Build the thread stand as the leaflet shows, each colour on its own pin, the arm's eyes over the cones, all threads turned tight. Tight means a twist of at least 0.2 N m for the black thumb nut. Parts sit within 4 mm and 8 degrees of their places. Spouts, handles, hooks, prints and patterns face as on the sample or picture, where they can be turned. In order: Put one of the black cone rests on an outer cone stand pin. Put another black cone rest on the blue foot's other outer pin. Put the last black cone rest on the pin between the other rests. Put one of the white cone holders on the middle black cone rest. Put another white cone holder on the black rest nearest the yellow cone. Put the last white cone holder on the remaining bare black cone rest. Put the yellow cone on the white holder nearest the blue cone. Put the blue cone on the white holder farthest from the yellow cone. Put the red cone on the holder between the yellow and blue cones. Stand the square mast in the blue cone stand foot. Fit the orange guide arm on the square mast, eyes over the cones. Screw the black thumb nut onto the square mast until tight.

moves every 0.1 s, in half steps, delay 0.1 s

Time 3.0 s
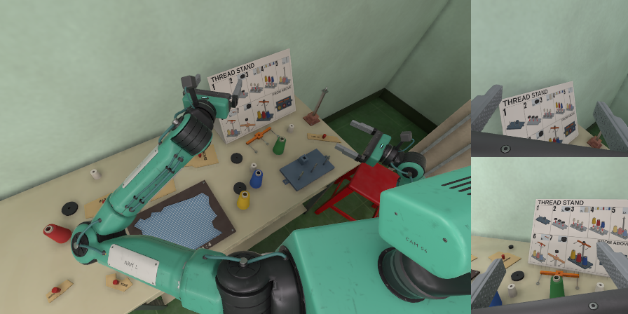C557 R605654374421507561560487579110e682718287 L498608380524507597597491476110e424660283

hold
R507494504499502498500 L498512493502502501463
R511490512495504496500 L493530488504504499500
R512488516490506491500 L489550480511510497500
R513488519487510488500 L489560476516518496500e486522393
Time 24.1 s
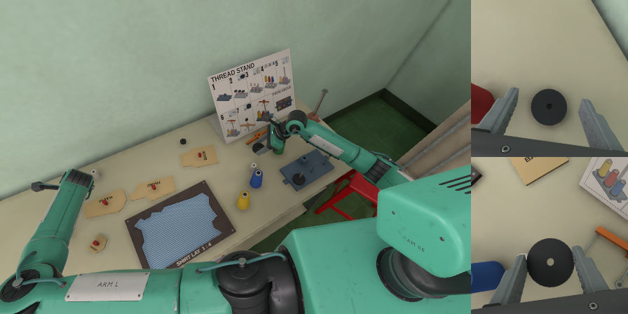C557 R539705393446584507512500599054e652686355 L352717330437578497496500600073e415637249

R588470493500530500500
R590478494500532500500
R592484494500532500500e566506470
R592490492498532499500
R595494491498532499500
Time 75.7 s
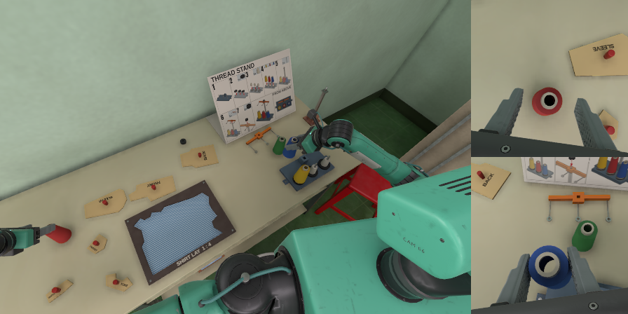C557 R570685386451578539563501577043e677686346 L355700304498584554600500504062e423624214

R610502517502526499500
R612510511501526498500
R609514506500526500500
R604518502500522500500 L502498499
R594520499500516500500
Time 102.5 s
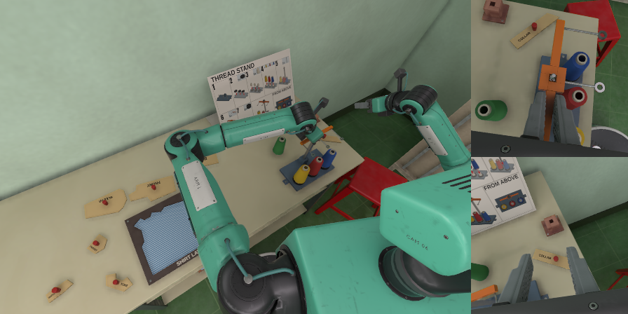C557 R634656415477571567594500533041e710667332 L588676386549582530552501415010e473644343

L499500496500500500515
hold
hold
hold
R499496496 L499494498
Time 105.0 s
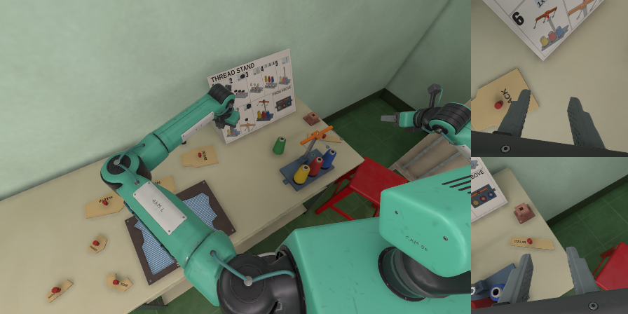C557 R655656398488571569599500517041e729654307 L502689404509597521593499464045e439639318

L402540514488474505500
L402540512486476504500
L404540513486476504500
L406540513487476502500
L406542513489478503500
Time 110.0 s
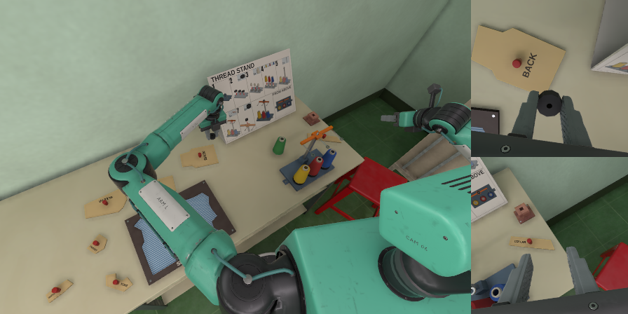C557 R655656398488571569599500517041e729654307 L492698401500600500586500550026e442642321

L584460477500468500500
L586462478500468500500
L587462481500468500500
L587462482500468500500
L586464484500468500500e547484539
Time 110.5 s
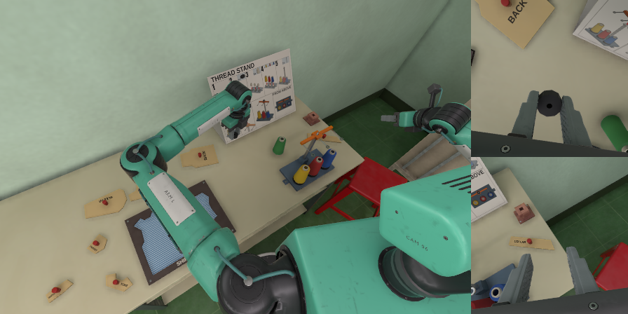C557 R655656398488571569599500517041e729654307 L518687395500600500565500576026e452638330

L588466487500470500500e547480537
L589466489501470498500e555486540
Re499498504 L589468489501468498500
L588468491500468500500
L588468491500468500500
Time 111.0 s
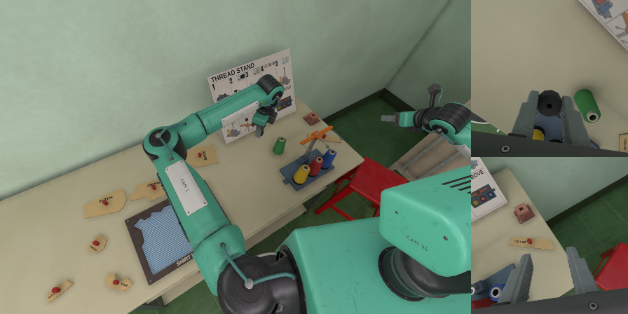C557 R655656398488571569599500517041e729653307 L540679392500600500543500590026e463635339

L588470493500468500500
L590470494502470501500
L590470494502470499500
L589470496501468498500
L590470498500470500500
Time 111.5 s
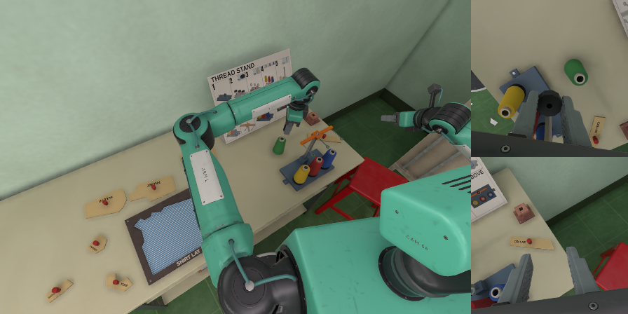C557 R655656398488571569599500517041e729653307 L565671390500600500514500599026e482630348

L593470497500474500500
L590472498502478499500
L580476499502484499500
L559480497501492498500
L540486498500496500500
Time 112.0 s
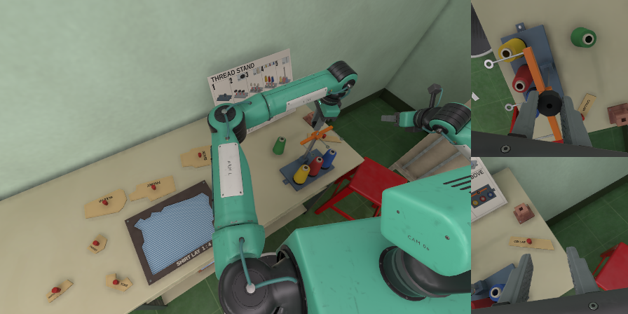C557 R655656398488571569599500517041e729653307 L592663390500600500491500600026e508625353

L519492499
hold
hold
hold
hold
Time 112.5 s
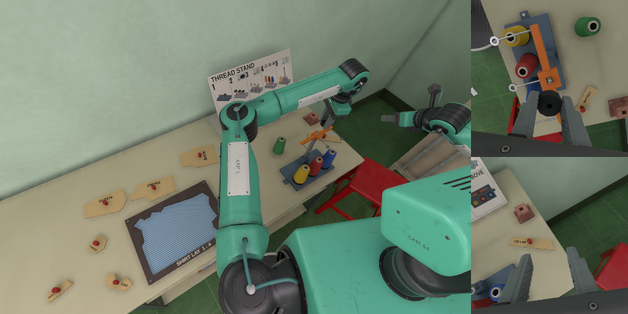C557 R655656398488571569599500517041e729653307 L595662390500600500489500599026e511624353

hold
L497498497
L495498496
hold
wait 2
L497510497
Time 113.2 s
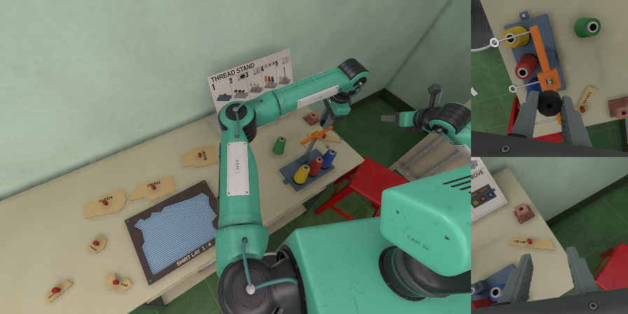C557 R655656398488571569599500517041e729653307 L595662390500600500489500599026e510624353

L493524496
L493534496
L495538496
L499532498
L499522496
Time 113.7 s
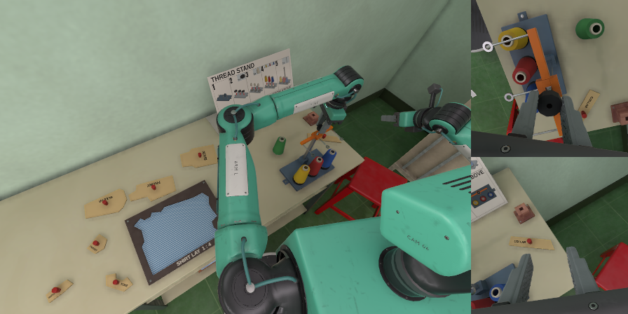C557 R655656398488571569599500517041e729653307 L594669390500600500489500599026e509628353

L499514496
L499512498
hold
hold
L497498497
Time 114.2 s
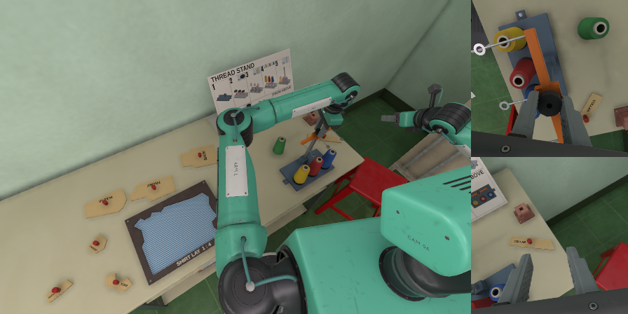C557 R655656398488571569599500517041e729653307 L594674390500600500489500599026e509630353

hold
L497498497500504500500
L499498498500542500500
L499498498500586500500
L499498498498606499500
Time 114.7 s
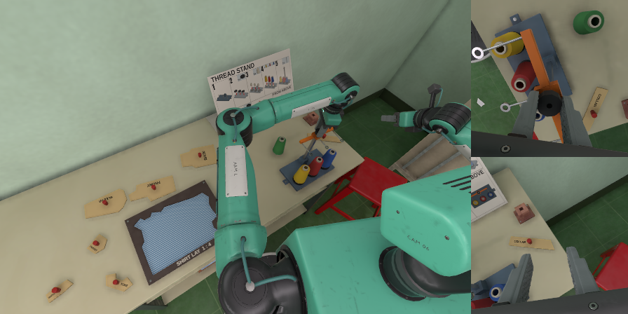C557 R655656398488571569599500517041e729653307 L594674390500600500512500599026e508630353

L497498497498608499500
L497498497498610499500
L497498495498610499500
L499498496498610499500
L499498498498610501500
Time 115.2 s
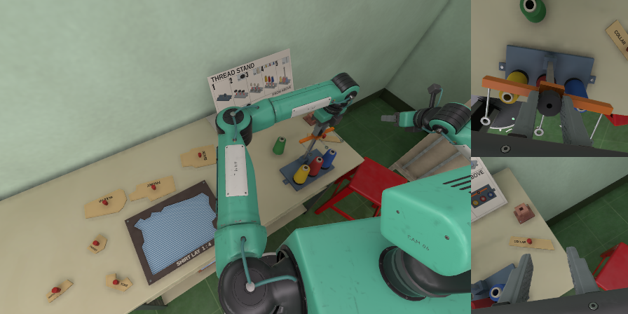C557 R655656398488571569599500517041e729653307 L594674390500600500595500531026e508629353

L499498498498610501500
L497498495498610499500
L497498495498610499500
L497498497498610499500
L497498497496610501500
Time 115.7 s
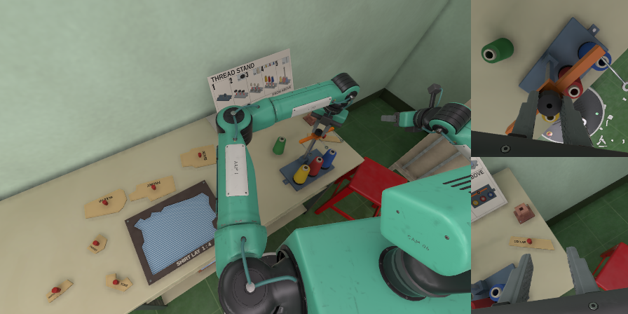C557 R655656398488571569599500517041e729653307 L594674390500600500581500441026e508628353

L497498497496610501500
L499498496498610499500
L499498496496610499500
L497498495496610499500
L497498495496610499500
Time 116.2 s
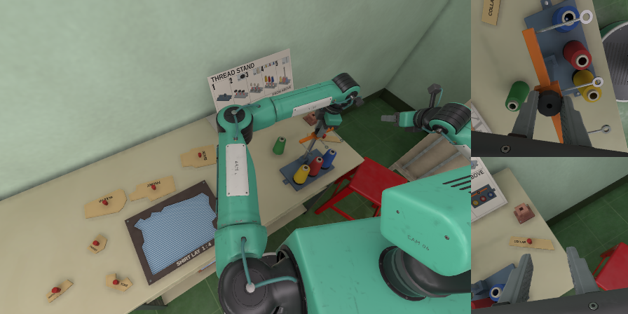C557 R655656398488571569599500517041e729653307 L594674390500600501490501400026e508627353

L497498495496610501500
L497498497496610501500
L497500497496610501500
L497500497498610501500
L497500497498610501500
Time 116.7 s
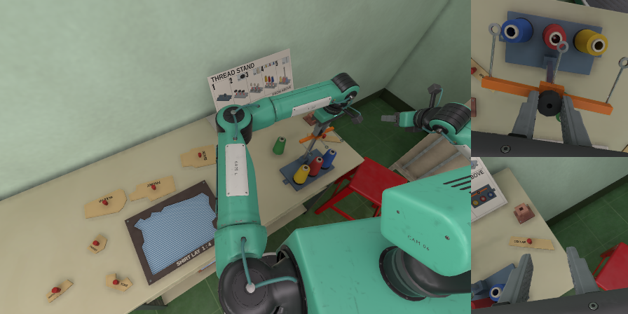C557 R655656398488571569599500517041e729653307 L594674390501600500409501459026e508627353

L497500497498610501500
L497500497498610501500
L497500497499610502500
L497500497499610502500
L497500497498606501500
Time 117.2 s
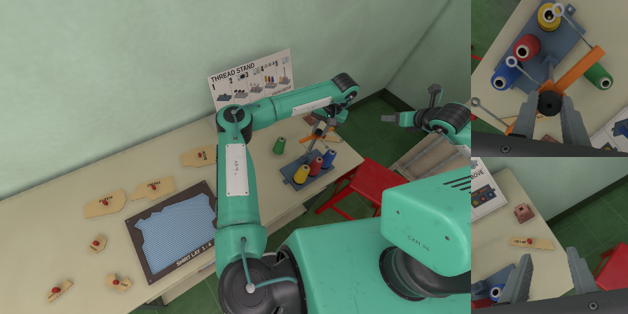C557 R655656398488571569599500517041e729653307 L594674390500600500425500566026e508627353

L499500498498570501500e508510500
hold
L497500497499504502500
hold
L497500497500494500513
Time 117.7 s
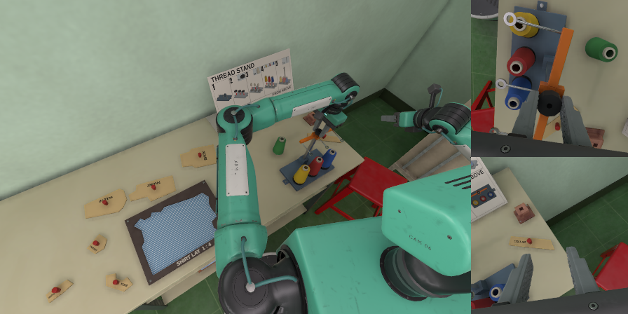C557 R655656398488571569599500517041e729652307 L594674390500600500449500586026e508628353

L497500497500458500500
L499498498499416502500
L499496498501394502500
L499496496502390501500
L499498498502390501500
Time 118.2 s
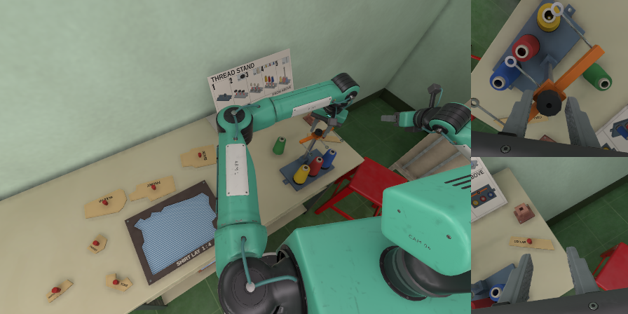C557 R655656398488571569599500517041e729652307 L594674390500600500404500529039e508628353

L499498498502390501500
L499498498502390501500
L499498498502390501500
L499498498500390500500
L499498498502390499500
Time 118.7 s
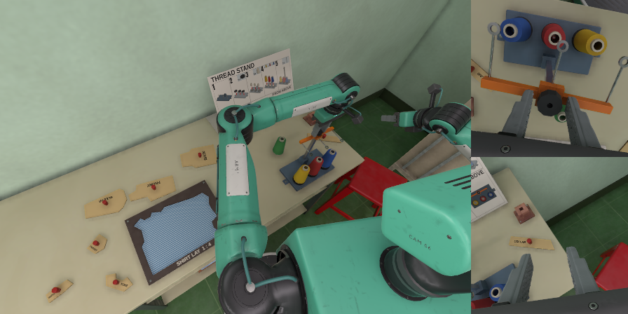C557 R655656398488571569599500517041e729652307 L594674390499600499427499432039e509628353

L497498497502390501500
L497498497502390501500
L499498498502390501500
L499498498502390501500
L499498498502390501500
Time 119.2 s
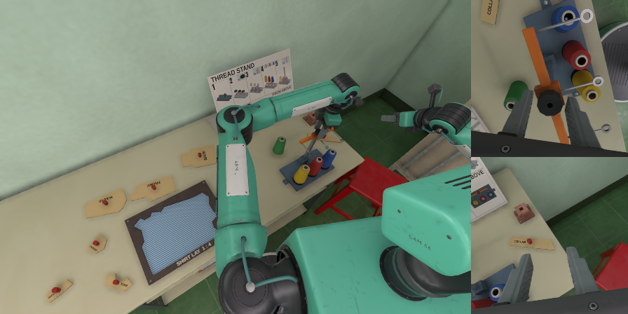C557 R655656398488571569599500517041e729652307 L594674390500600500522500402039e508628353

L499498498502390501500e504510501
L499498498502390501500
L499498498502390501500
L499496498502390501500
L497498495502390501500
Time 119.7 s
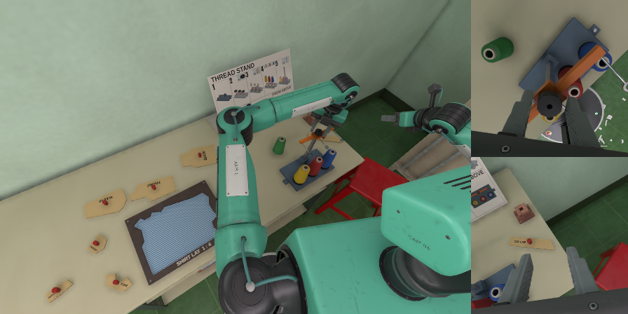C557 R655656398488571569599500517041e729653307 L594674390500600500595500470039e509629353

L497498497502390501500
L499498498502390501500
L499498498502390501500
L499498498502390501500
L497498497502390501500
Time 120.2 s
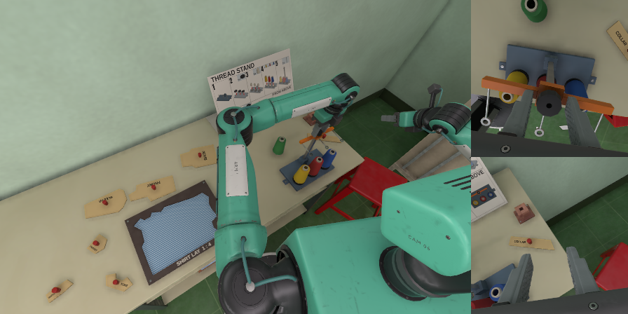C557 R655656398488571569599500517041e729653307 L594674390500600500580500560039e509629353

L497498497500390500500
L499498498500390500500
L499498498502394501500e504512499
Re497506503 L499498498502432501500
L499500498500476500500
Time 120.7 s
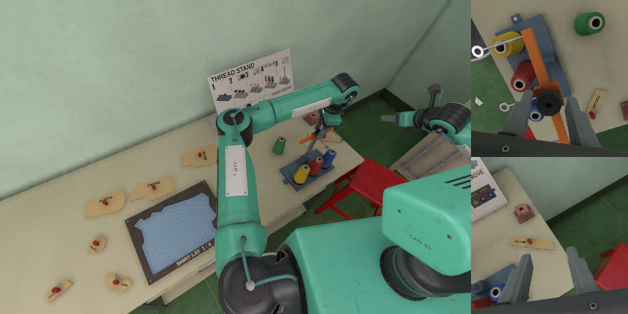C557 R655656398488571569599500517041e729652307 L594674390500600500491500600039e509631353

L499498498500496500500
hold
L499498498500506500461
L499498498500542500500
L499498498499584498500
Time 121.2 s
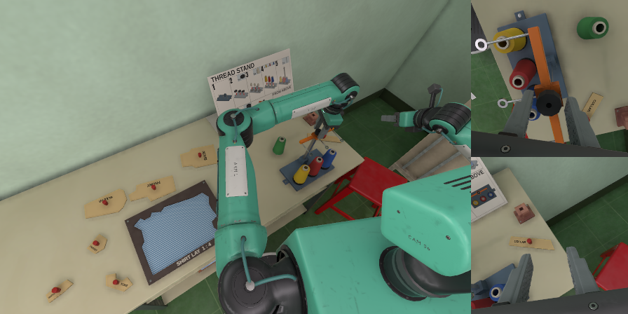C557 R655656398488571569599500517041e729653307 L594674390500600500495500600028e509631353

L497498497499606498500
L497498495498610499500
L499498496498610499500
L499498496498610499500
L497498495496610499500
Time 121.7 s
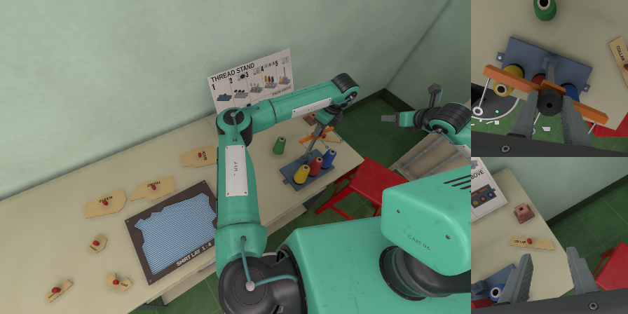C557 R655656398488571569599500517041e729653307 L594674390500600501581500559027e508630353

L497498495496610499500
L497498497496610499500
L497498497498612501500
L497498497498612501500
L497498497498610501500
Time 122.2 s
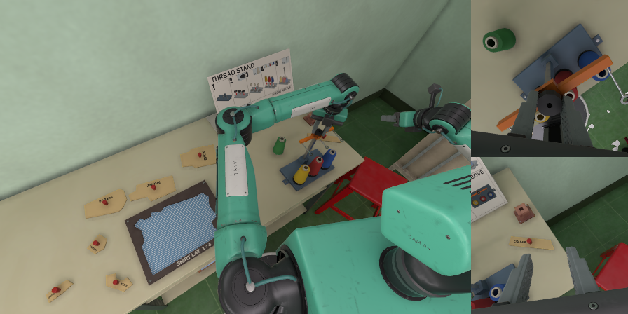C557 R655656398488571569599500517041e729653307 L594674390501600500591500459027e508629353

L497498497498608501500
L497498497498610501500
L497498495498610501500
L497498495498610501500
L497498497498610499500
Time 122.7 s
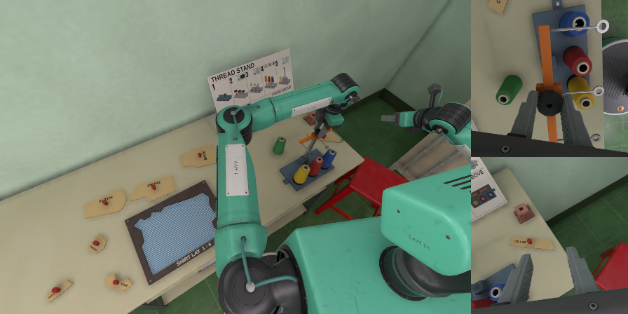C557 R655656398488571569599500517041e729653307 L594674390500600500511500401027e508628353

L497498497498610499500
L499498498498612501500
L499498496498610501500
L497498495498610501500
L497498497498610501500
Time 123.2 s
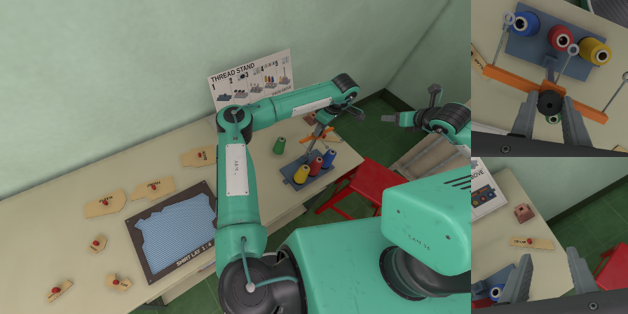C557 R655656398488571569599500517041e729653307 L595674390500600501419500441027e508627353

L497498497498610501500
L497498497498610501500e508510502
L497498497498610501500
L497500497498610501500
L497498497498610501500
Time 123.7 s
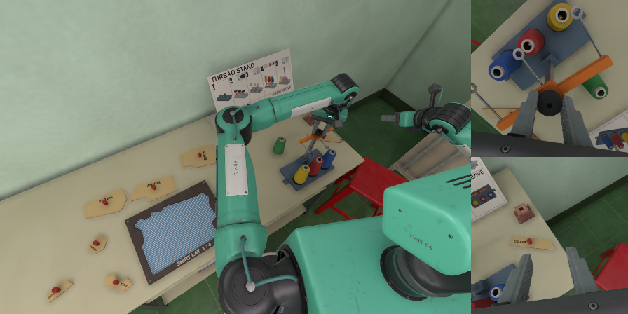C557 R655656398488571569599500517041e729652307 L594674390501600501413501549027e508628353

L497498497498606501500
L497498497499568502500
L497498495499526502500
hold
hold
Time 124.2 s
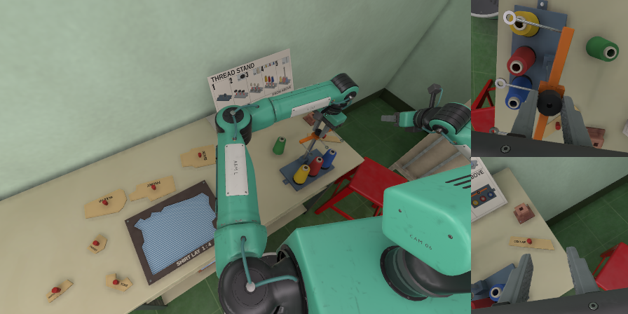C557 R655656398488571569599500517041e729652307 L594674390501600500449500586027e508628353

L497498497499452502512
L497498497499406502500
L497498497499392502500
L499498498499390502500
L499498498499390502500
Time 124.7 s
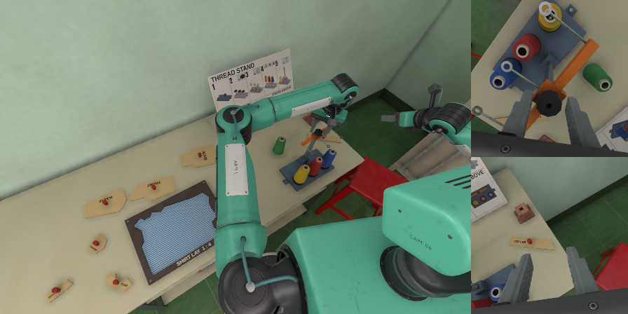C557 R655656398488571569599500517041e729652307 L594674390500600500407500537039e508628353

L499498498502390501500
L499498498502390501500
L499498498500390500500
L499498498500390500500
L499498498502390501500
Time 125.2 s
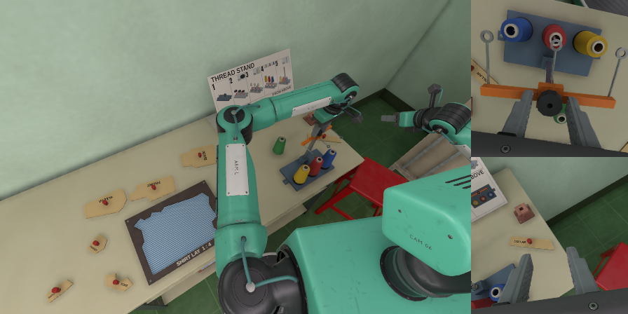C557 R655656398488571569599500517041e729652307 L594675390500600499421500438039e508628353

L499498498502390501500e502510501
L497498497502390501500
L497500497502390501500
L499498498502390501500
L499498498500390500500
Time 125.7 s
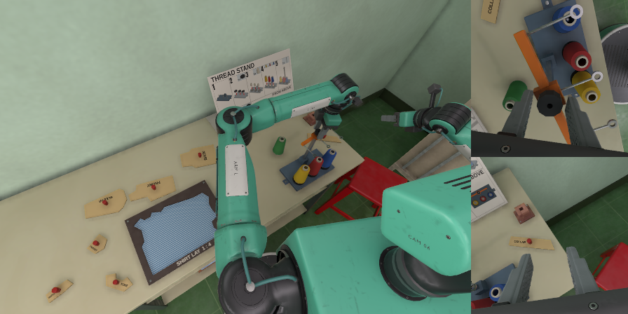C557 R655656398488571569599500517041e729653307 L594675390500600500514500401039e508629353

L499496498500390500500
L499498498502390501500
L499498498502390501500
L499498498502390501500
L499498498502390501500
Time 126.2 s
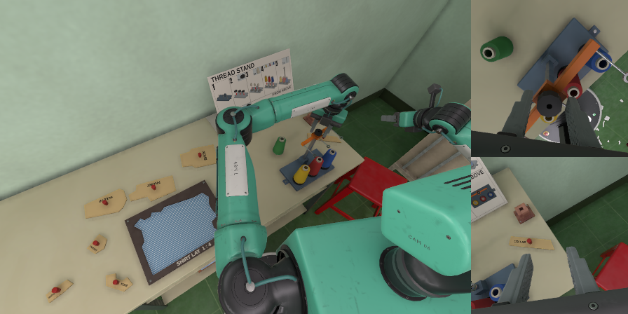C557 R655656398488571569599500517041e729653307 L594675390500600500596500472039e508629353

L499498498502390501500
L499498498502390501500
L497498497500390500500
L497498497500390500500e504510501
Re499504502 L499498498502390501500
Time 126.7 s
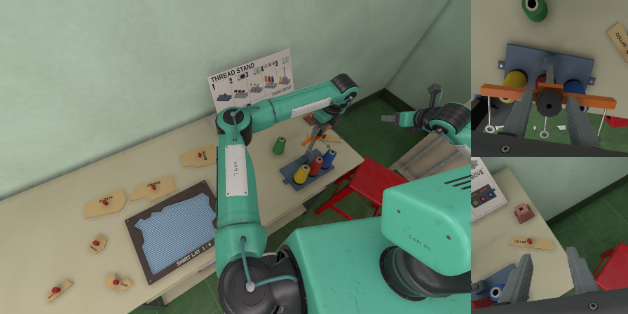C557 R655656398488571569599500517041e729653307 L594675390500600500579500561039e508629353

L499498498502390501500
L499496496500390500500
L497500495500398500500e504514499
Re497504503 L499498498500436500500
L499500498500478500500
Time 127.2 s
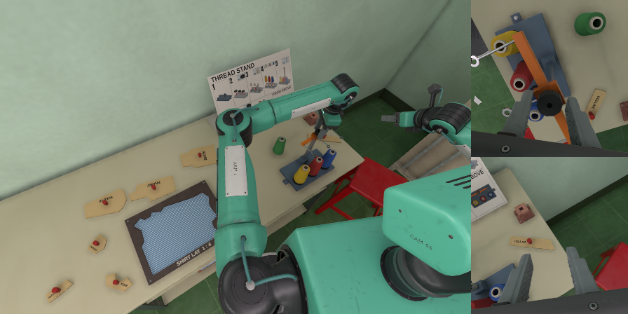C557 R655656398488571569599500517041e729652307 L594674390500600500493500600039e508631353

hold
hold
L497496497500546500460
L497498497500594500500
L499498498500610500500
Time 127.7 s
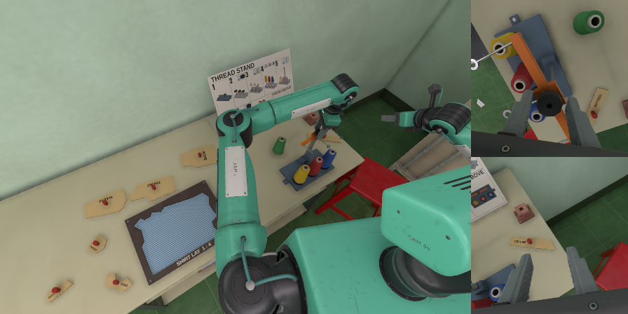C557 R655656398488571569599500517041e729653307 L594674390500600500513500599029e509632353

L499500498498610499500
L499500498498610499500
L499500496498610499500
L497500495498610499500
L497500495498610499500
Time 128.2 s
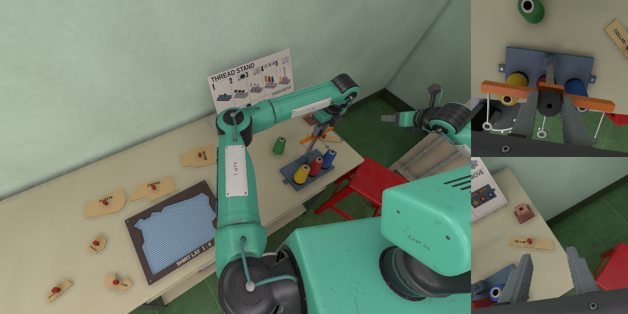C557 R655656398488571569599500517041e729653307 L594675390500600501596499528027e508630353

L497500497498610499500
L499500498498610499500
L499500498498610501500
L497500497498610501500
L497500497498610501500
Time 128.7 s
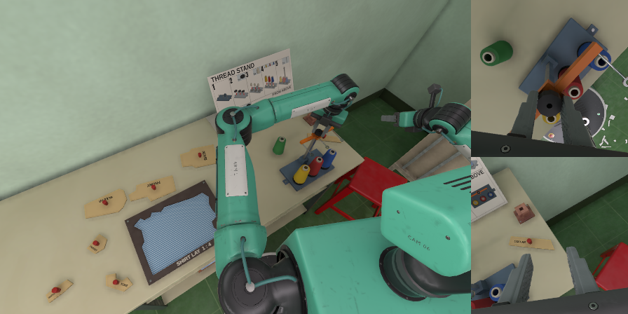C557 R655656398488571569599500517041e729653307 L595675390501600501579500439027e508629353

L497500497498610501500
L497500497498610501500
L497500497498610501500
L497500497498610501500
L497500497498610501500
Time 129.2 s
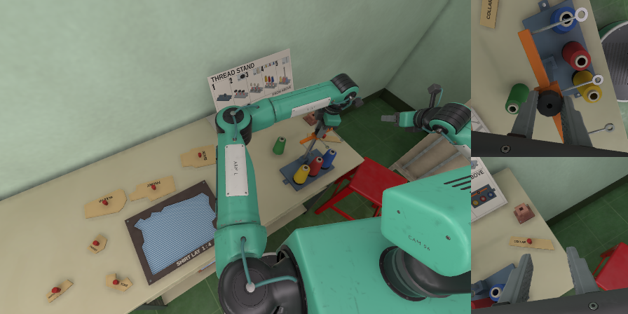C557 R655656398488571569599500517041e729653307 L595675390501600500487500401027e508628353

L497500497498610501500
L497500497498610501500
L497500497499610502500
L497500497499610502500
L497500497499610502500
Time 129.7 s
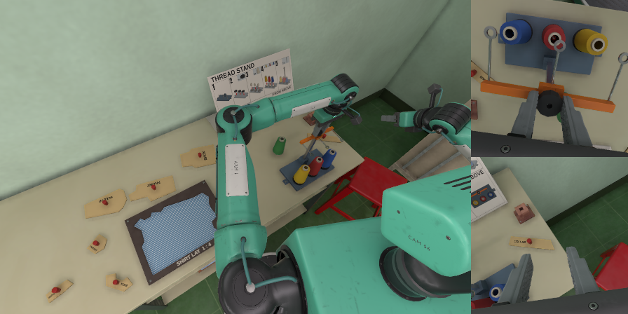C557 R655656398488571569599500517041e729653307 L595675390501600500408501461027e508628353

L497500497499610502500
L497500497499610502500e508510502
L496500499499610502500
L496500499499610502500
L497500497499602502500
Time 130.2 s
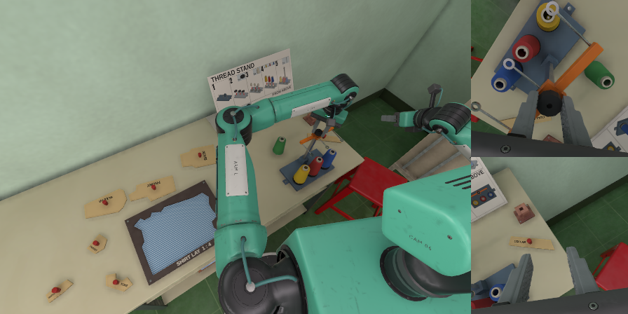C557 R655656398488571569599500517041e729653307 L594675390501600500427500568027e508628353

L497500497499564502500
hold
hold
L497500497499500502500
hold
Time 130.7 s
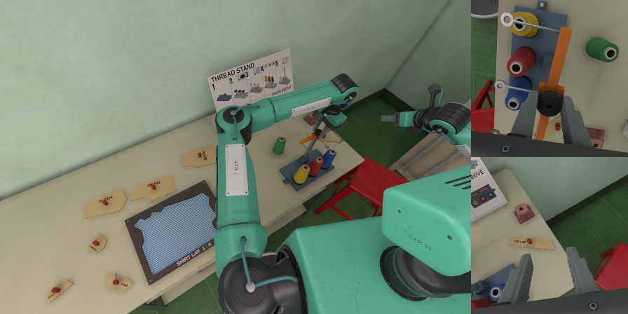C557 R655656398488571569599500517041e729653307 L594675390500600500449500586027e508628353

L497500497499492502512
L499500498499452502500
L499500498499410502500
L499498498502394501500
L499496498502390501500
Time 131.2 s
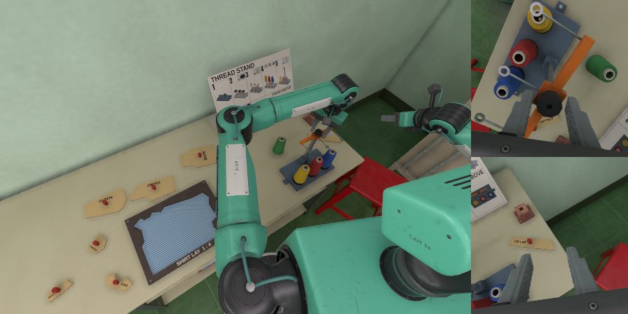C557 R655656398488571569599500517041e729653307 L594675390500600500417500555039e508628353

L497496497500390500500
L497498497500390500500
L499498498502390501500
L499498498502390501500
L499498498500390500500
